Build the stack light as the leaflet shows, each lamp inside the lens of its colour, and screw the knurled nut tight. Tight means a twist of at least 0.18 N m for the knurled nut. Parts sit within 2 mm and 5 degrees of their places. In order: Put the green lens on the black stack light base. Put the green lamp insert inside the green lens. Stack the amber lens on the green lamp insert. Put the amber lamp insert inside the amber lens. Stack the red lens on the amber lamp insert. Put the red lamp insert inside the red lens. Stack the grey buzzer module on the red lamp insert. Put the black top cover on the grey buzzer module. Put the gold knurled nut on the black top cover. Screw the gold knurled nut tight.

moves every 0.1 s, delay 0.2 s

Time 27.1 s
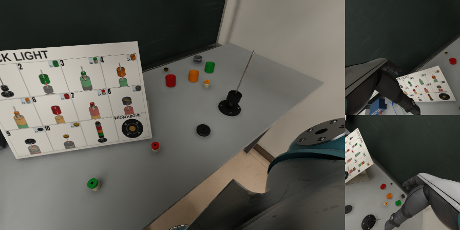C548 R549492344500600500439500579096t515488623i521606624m504606625e604492290 L462480308500600500561500421096t515512623i521394624m504394625e456480238

hold
Rm500498500
Ri498500500m500481499
Ri496500500m500456485
Ri495500500m501444462
Rm502457456
Ri498500500m502481467
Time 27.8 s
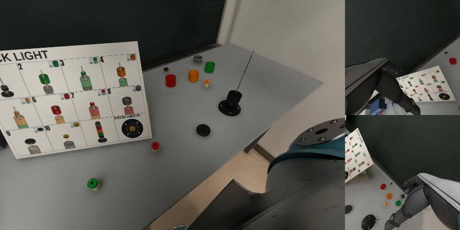C548 R549492344500600500439500579081t515488623i518606624m504563611e604492290 L462480308500600500561500421096t515512623i521394624m504394625e456480238

Rm501495486
Rm501498493
Ri499499500m500500495
R501503503t500506501i499494501
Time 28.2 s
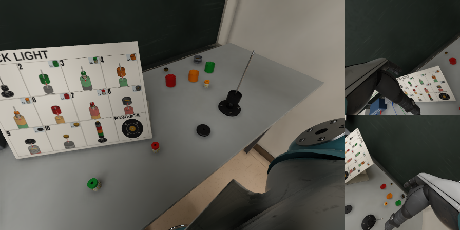C548 R549492344500600500439500579072t515488623i516605624m506543578e604492290 L462480308500600500561500421096t515512623i521394624m504394625e456480238

R502508507499501501500t500511501i500489501
R505518514498503503500t500512501i500486501
R508529523497505504500t500513500i500487500
R509538530497506505500t500505501i500495501
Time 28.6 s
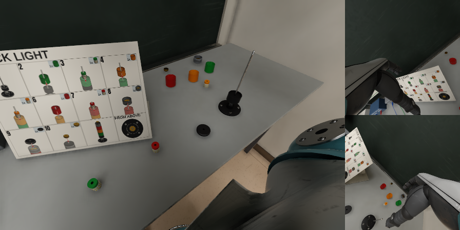C548 R550496347498600499441500580057t515497624i515594625m506544574e605495292 L462480308500600500561500421096t515512623i521394624m504394625e456480238

R509542534496507506500t500516500i500485500m500500498
R509543535496508506500t500504500i500499500m500499500
R509543536497508506500t500510499i500491499m500500499
R508543537497508506500t500497500i500506500m500500501
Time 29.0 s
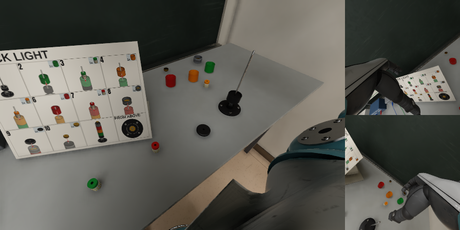C548 R553510359490599494448500585039t515509625i515582626m506544573e609504297 L462480308500600500561500421096t515512623i521394624m504394625e456480238

R507543538497508506500t500497500i500504500e501527515
R506542538497509506500
R506541538498510506500
R506541539498510506500
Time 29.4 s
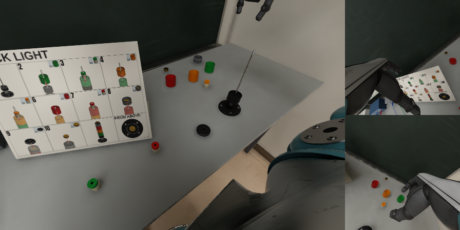C548 R556529374480598491458500591041t515509625i515585626m506544574e610517305 L462480308500600500561500421096t515512623i521394624m504394625e456480238

R506541539498510506500
R507541540498510506500
R509539540499511507500
R511540540499511507500
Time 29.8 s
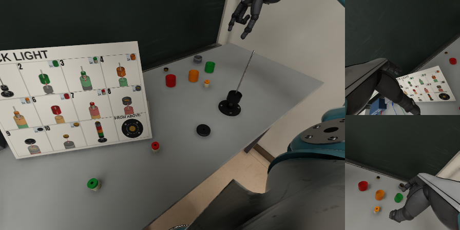C548 R558548393468594491473501596042t515508625i515586626m506544574e607532314 L462480308500600500561500421096t515512623i521394624m504394625e456480238

R511539540499511507500
R510539540500510506500
R511540539500511506500
R508540535500510506500
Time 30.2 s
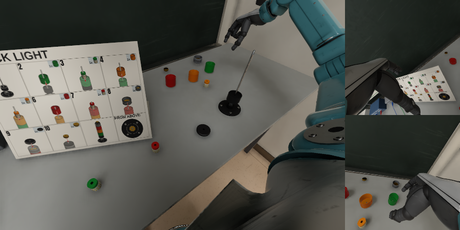C548 R562563408458591494487501599042t515508625i515586626m506544574e601545320 L462480308500600500561500421096t515512623i521394624m504394625e456480238

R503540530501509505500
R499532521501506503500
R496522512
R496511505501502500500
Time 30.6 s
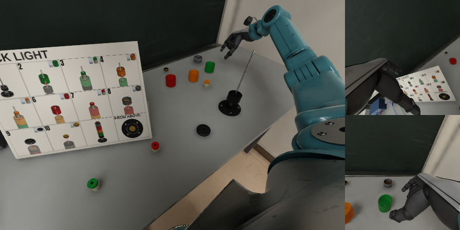C548 R564580422450587499500500600042t515508625i515586626m506544574e590553327 L462480308500600500561500421096t515512623i521394624m504394625e456480238

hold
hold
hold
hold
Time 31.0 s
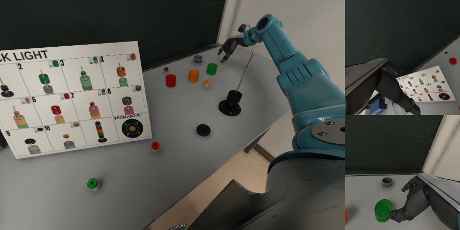C548 R563584424450587501502500600042t515508625i515586626m506544574e587556328 L462480308500600500561500421096t515512623i521394624m504394625e456480238

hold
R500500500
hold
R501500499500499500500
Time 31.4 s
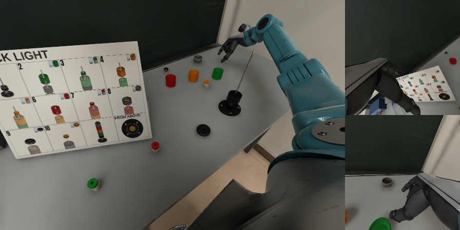C548 R563584424450587501502500600042t515508625i515586626m506544574e587556328 L462480308500600500561500421096t515512623i521394624m504394625e456480238

R502499496500497500500
R506499491499493500500
R510500486499488500500
R512499481500485500500
R512496478500485500500
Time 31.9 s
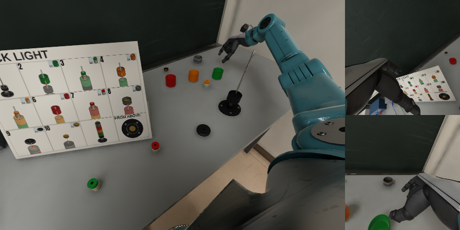C548 R564584422450587498497500600042t515508625i515586626m506544574e588555328 L462480308500600500561500421096t515512623i521394624m504394625e456480238

R509497481500488500500
R505502487500492500500
R502505494499496500500
R501503498
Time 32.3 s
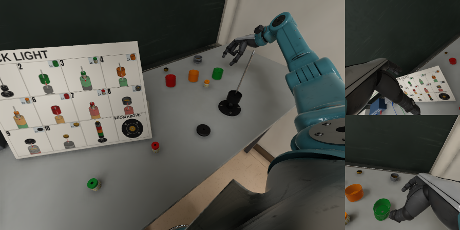C548 R568583414451587489477500597042t515508625i515586626m506544574e591554326 L462480308500600500561500421096t515512623i521394624m504394625e456480238

hold
hold
R499500500
R496504499
R493508498
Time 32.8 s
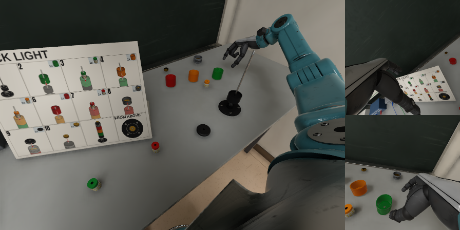C548 R569584412452587486473500596042t515508625i515586626m506544574e591554326 L462480308500600500561500421096t515512623i521394624m504394625e456480238

R488514496
R484518495e508509490
R482520494501500501500
R484518495
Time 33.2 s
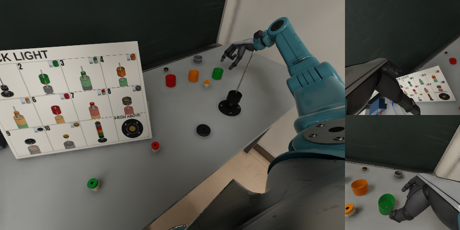C548 R565589410452587486473501596042t515508625i515586626m506544574e594558323 L462480308500600500561500421096t515512623i521394624m504394625e456480238

R487515496
R491510498
R495505499
hold
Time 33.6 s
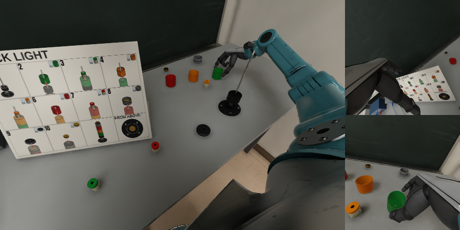C548 R559595409451586487474500596042t515508625i515586626m506544574e595561321 L462480308500600500561500421096t515512623i521394624m504394625e456480238

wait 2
Rt500505500i500496500
hold
Ri500496500
Rt500503500i500495500
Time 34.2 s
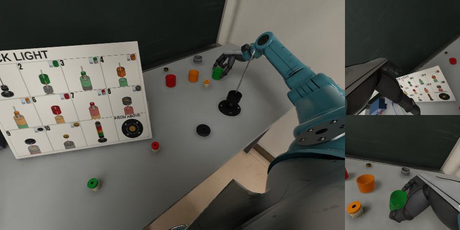C548 R558596409451586487474500596041t515508625i515586626m506544574e595562321 L462480308500600500561500421096t515512623i521394624m504394625e456480238

Rt500503500
Rt500503500i500495500
Rt500503500i500495500
Rt500504500i500495500
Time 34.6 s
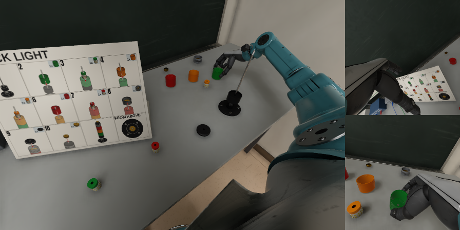C548 R558596409451586487474500596034t515513625i515580626m506544574e595562321 L462480308500600500561500421096t515512623i521394624m504394625e456480238

Rt500500499i500499500
Rt500504499i500496499m500500499
Rt501506499i501493499m500500497
hold
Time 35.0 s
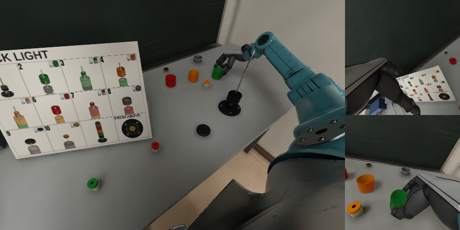C548 R558596409451586487474500596031t515515624i515577626m506544574e595562321 L462480308500600500561500421096t515512623i521394624m504394625e456480238

Rt501507499m500500497
Rm500500497
R500497500m500500497
R500492499t500507500i500493499m500500497
R498483495
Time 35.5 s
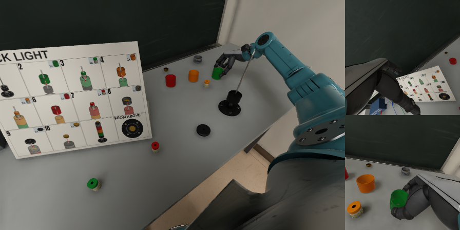C548 R558596409451586487474500596029t516516624i516576625m506544569e595562321 L462480308500600500561500421096t515512623i521394624m504394625e456480238

R495474487m500500497
R493474479
R494482473500499500500e520498482
R495489470e514512481
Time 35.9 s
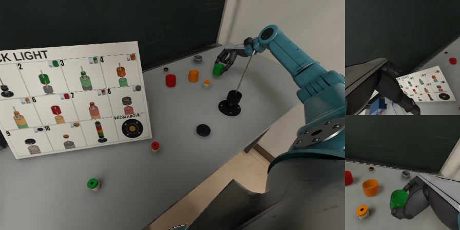C548 R556587404452587487474499596029t515516624i515576625m506544566e601557317 L462480308500600500561500421096t515512623i521394624m504394625e456480238

R501489469499499500500e511518479
R509485466
R512486470
R510491479
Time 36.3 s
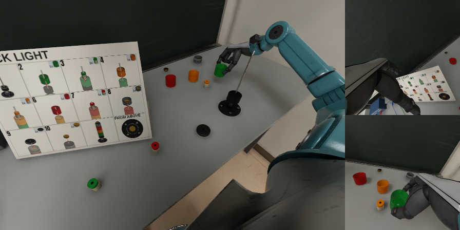C548 R556582392452587487473499596029t515516624i515576625m506544565e606561310 L462480308500600500561500421096t515512623i521394624m504394625e456480238

R505495489
R502498495
hold
hold
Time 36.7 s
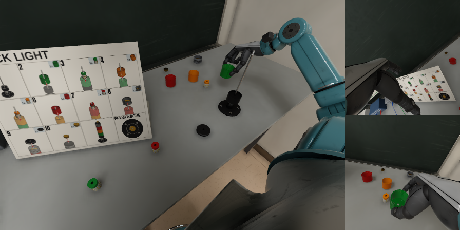C548 R559579384452587487473500596029t515516624i515576625m506544565e608567304 L462480308500600500561500421096t515512623i521394624m504394625e456480238

hold
R500498500 L500498499
R500493500e499497501 L501493499e504497501
R501486500e498492501 L502486498e507492502
R501480499501500500500e498485500 L502480498501500500500e511486501
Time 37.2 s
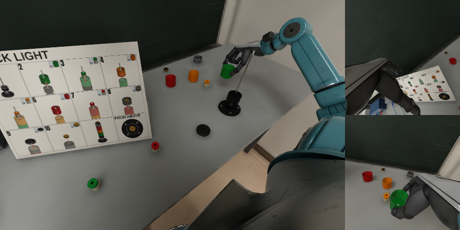C548 R559579384452587486472500596029t515516624i515576625m506544565e608567304 L462480308500600500561500421096t515512623i521394624m504394625e456480238

R500476499e499481500 L501475499e531486498
R500472500e499477502 L504468495501500501500e530480493
R501473500e500475501 L508465491501500502500e517475489
R500476499e501476500 L508467490501500502500e508474489
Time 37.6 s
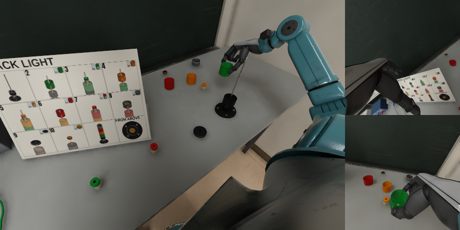C548 R557577387452587487472499596029t515516624i515576625m506544565e605568308 L460479310500600501561500421096t515512623i521394624m504394625e461482241

R499478500e500477499 L508468490501499502500e508474490
R500478501e500477499 L509469491501499502500e507475490
R501477500e500476499 L509467490501500502500e508474490
R500477500e500476500 L508467490501500501500e508474490
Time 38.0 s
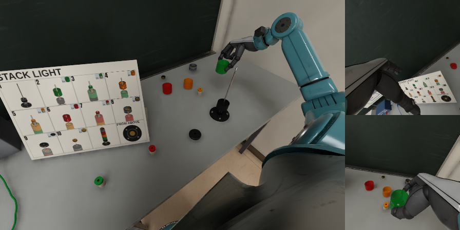C548 R554577390452587487472499596029t515516624i515576625m506544565e602568312 L460475309498600504561505421096t515512623i521394624m504394625e464481240

R499478500e500476500 L508468490501500501500e507475490
R500478500e500476500 L508469491501500501500e507475491
R500477501e499477500 L508469492501499501500e506475491
R500479501e498478500 L507471492500499501500e506475492
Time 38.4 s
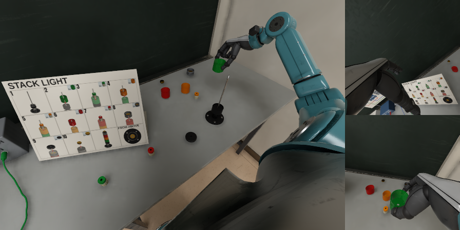C548 R551577394452587487472499596029t515516624i515576625m506544565e599567315 L461472308495600508561509421096t515512623i521394624m504394625e465479239

R499483500e498480499 L506476493500500501500e504477494
R499489500e498485499 L504483496500500501500e496481496
R500495501e498493500 L502492499e494490498
R500499501e498499501 Le498497500
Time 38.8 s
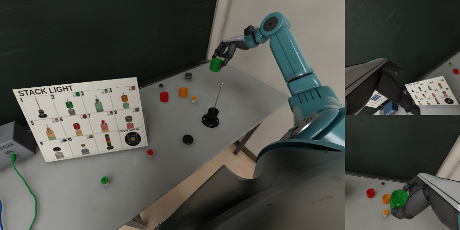C548 R549579397452587487472499596029t515516624i515576625m506544565e596568318 L462470308493599509561511421096t515512623i521394624m504394625e464479239

hold
R500499500500500500500
hold
R500499499
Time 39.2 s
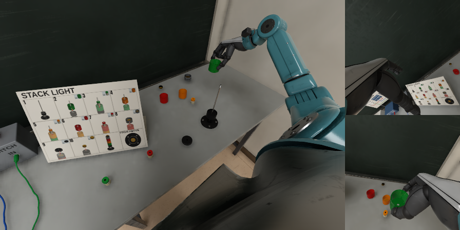C548 R549580398452587487472499596029t515516624i515576625m506544565e595569318 L462471308493599509561512421096t515512623i521394624m504394625e463479239

R499498495
R499498489
R499496477499500500500
R500493466499499500500 L500499499
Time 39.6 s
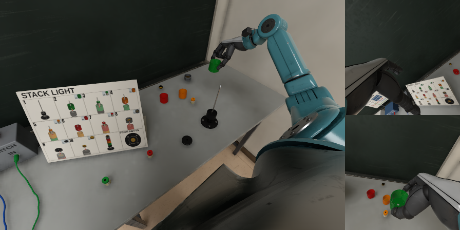C548 R548579396452587487472499596029t515516624i515576625m506544565e596570317 L462470308493599509561512421096t515512623i521394624m504394625e463479239

R502487458
R504481454
R503482455499500500500
R501489459
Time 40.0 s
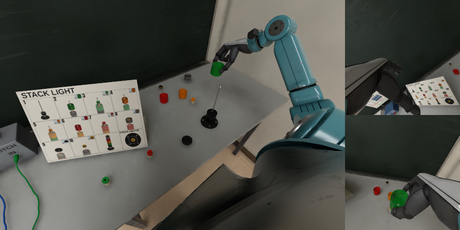C548 R549576384452587486472500596029t515516624i515576625m506544565e598575311 L462470308493599509561512421096t515512623i521394624m504394625e463479239

R500499472499500500500
R500507486
R499507495
hold
